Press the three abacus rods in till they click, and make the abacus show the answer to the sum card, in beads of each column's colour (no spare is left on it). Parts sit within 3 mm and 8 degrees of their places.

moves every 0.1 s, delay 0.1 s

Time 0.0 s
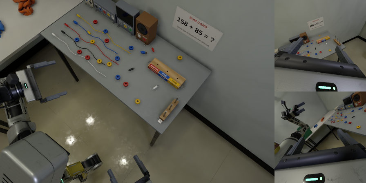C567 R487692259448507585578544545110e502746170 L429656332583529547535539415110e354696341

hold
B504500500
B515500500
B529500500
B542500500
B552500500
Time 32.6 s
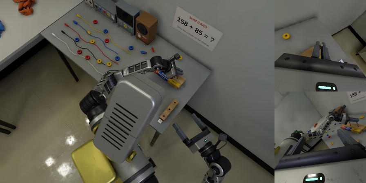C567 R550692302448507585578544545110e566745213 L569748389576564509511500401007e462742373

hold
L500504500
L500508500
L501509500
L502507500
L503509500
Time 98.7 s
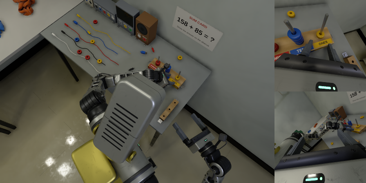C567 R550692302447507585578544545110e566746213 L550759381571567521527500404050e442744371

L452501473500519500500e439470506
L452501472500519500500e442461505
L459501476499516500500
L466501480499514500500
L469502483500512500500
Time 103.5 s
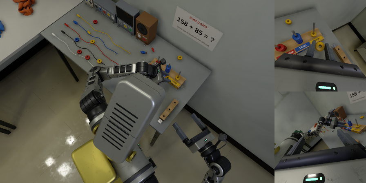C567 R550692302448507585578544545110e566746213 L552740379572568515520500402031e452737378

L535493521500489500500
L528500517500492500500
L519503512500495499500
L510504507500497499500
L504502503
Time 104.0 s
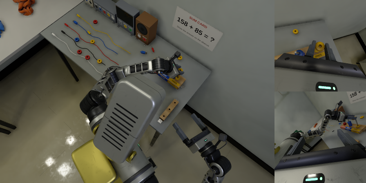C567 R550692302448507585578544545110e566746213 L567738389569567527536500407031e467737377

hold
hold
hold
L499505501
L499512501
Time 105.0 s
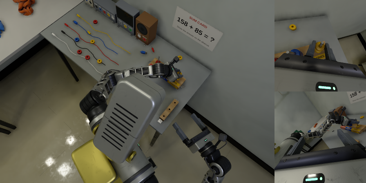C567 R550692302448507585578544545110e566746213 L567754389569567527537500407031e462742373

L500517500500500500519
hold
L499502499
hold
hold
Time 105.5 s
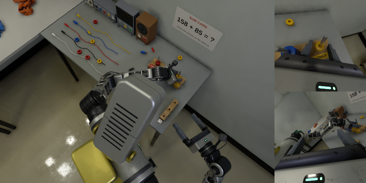C567 R550692302448507585578544545110e566746213 L567759389569567527537500407050e460744372

L500500501
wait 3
L496493498
L491484496
L486473494
L484463494
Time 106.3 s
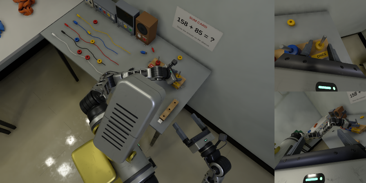C567 R550692302448507585578544545110e566746213 L564754388569567527537500407050e459742374

L489455499500500501500
L497455507500500502500
L505468523499500502500
L511484539499500502500
L513494548499500502500
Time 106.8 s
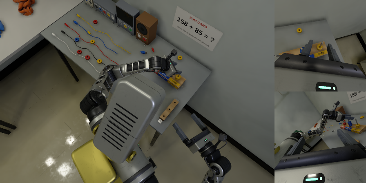C567 R550692302448507585578544545110e566746213 L562734394567569527537500407050e464733380

L513499549
L513501549500500501500
L513503549500500502500
L512513545
L510525539500500501500
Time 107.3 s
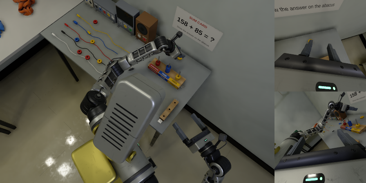C567 R550692302448507585578544545110e566746213 L569734420565572525536500407050e473725383

L506538525499500502500
L502547511e505513491
L501547502500499502500
L500541500
L499529500
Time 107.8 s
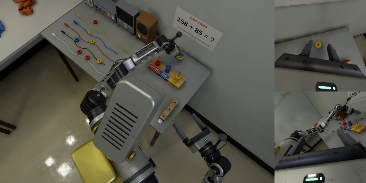C567 R550692302448507585578544545110e565745213 L572755429562574525537500407050e476729379

L499518500
L500508500
hold
hold
hold
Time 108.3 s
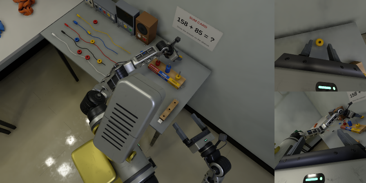C567 R550692302448507585578544545110e565745213 L571762429562574525537500407050e476731378

L503504501
L506510502
L510514503
L510515504
L508513503
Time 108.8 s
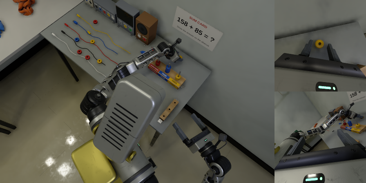C567 R550692302448507585578544545110e565745213 L575768431562574525537500407050e481730377

L505509503
L503504502500500500500
hold
hold
L500500499500500500460
L500500500500500500460
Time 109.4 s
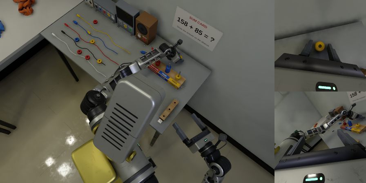C567 R550692302448507585578544545110e565745213 L576770431562574525537500407050e483729376

L500500500500500500461
hold
hold
hold
L500492500
L500481498
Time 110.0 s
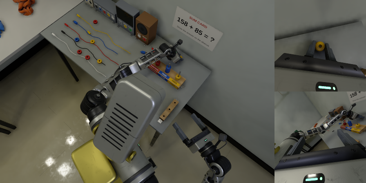C567 R550692302448507585578544545110e565745213 L576770431562574525537500407031e483729376

L498470491
L496464481
L494464471
L492465465e486506503
L492466463
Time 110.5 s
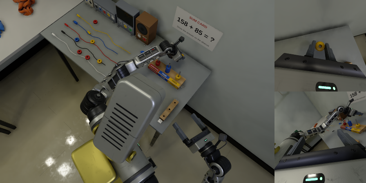C567 R550692302447507585578544545110e566746213 L574753422562574525537501407031e476730379

L492466461
L492470459
L491476458
L491489460
L492500463
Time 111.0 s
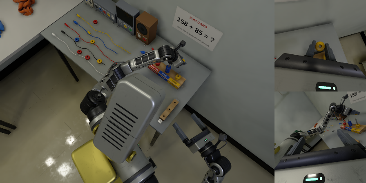C567 R550692302447507585578544545110e566746213 L569737400562574525537500407031e472732379

L495505472
L497504483
L499502492
hold
hold
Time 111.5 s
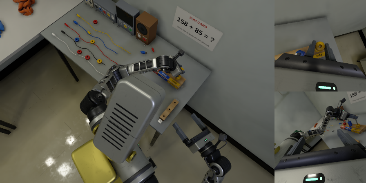C567 R550692302447507585578544545110e566746213 L567738389562574525537500407031e471734378

hold
L500505500
L500511500
L499517501
L499522501
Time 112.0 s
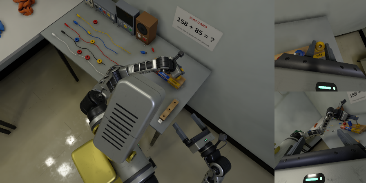C567 R550692302448507585578544545110e566746213 L567743389562574525537500407031e469736377

L500527500
L500529500e493512492
L500523500e495510493
L500514500500500500519e496506496
L500507500
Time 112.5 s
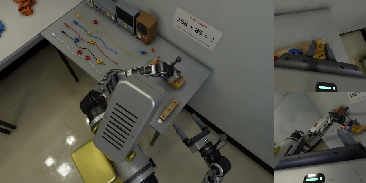C567 R550692302448507585578544545110e566746213 L567755389562574525537500407038e466741374

hold
hold
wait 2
L491497496
L481493492
L469486488
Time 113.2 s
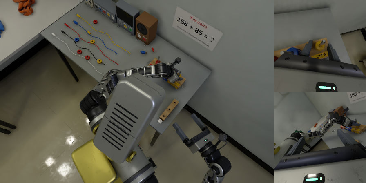C567 R550692302448507585578544545110e566746213 L564755388562574525537500407050e462741375

L462481485500500500528
L461477485
L466477486500500501540
L475482490499500501532
L484489494
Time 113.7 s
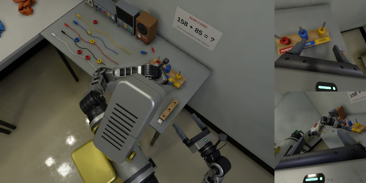C567 R550692302447507585578544545110e566746213 L546744380562574525537501407110e449737378

L493495497500500500500
hold
L500500500
hold
hold
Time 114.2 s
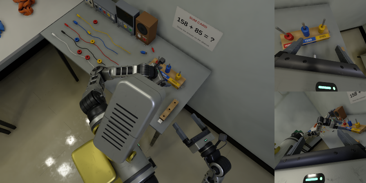C567 R550692302447507585578544545110e566746213 L543742379562575525537500407110e447737378

hold
hold
hold
hold
hold
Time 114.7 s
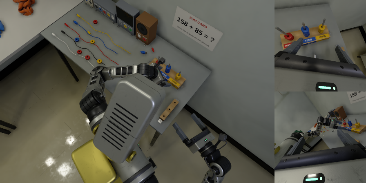C567 R550692302448507585578544545110e566746213 L543742379562575525537500407110e447737378

done
